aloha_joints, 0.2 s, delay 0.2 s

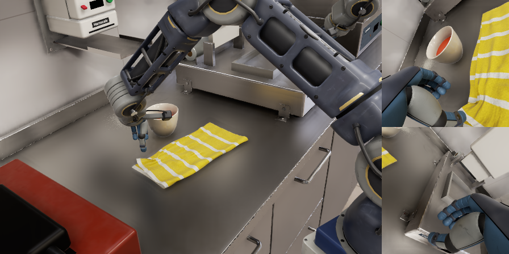R joints 44 19 43 126 119 -6 -133, 660 -159 193, 0 0 -100, 100 8 0, 24, tips 13 21 105, 18 58 105, 3 58 105, -10 58 102. L joints 13 52 -20 89 79 43 -110, 773 315 64, 0 0 -100, -91 42 0, 42, tips 12 -12 104, 18 -67 105, 4 -67 105, -10 -68 103. Torso joints 626. Camera -10 592 594, 75 -41 -52, -51 -86 -7
[0.225, 0.902, -0.352, 1.558, 1.372, 0.745, -1.918, 0.52, 0.012, -0.012, 0.104, 0.018, -0.067, 0.105, 0.004, -0.067, 0.105, -0.010, -0.068, 0.103, 0.771, 0.327, 0.743, 2.205, 2.071, -0.107, -2.316, 0.29, 0.013, 0.021, 0.105, 0.018, 0.058, 0.105, 0.003, 0.058, 0.105, -0.010, 0.058, 0.102, 0.626]

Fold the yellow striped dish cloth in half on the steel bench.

[0.213, 0.890, -0.342, 1.604, 1.458, 0.650, -1.896, 0.52, 0.013, -0.012, 0.104, 0.018, -0.066, 0.105, 0.004, -0.066, 0.105, -0.010, -0.067, 0.102, 0.357, 0.346, 0.403, 2.158, 1.907, -0.068, -2.046, 0.30, 0.012, 0.021, 0.105, 0.018, 0.057, 0.105, 0.003, 0.057, 0.105, -0.010, 0.058, 0.102, 0.626]
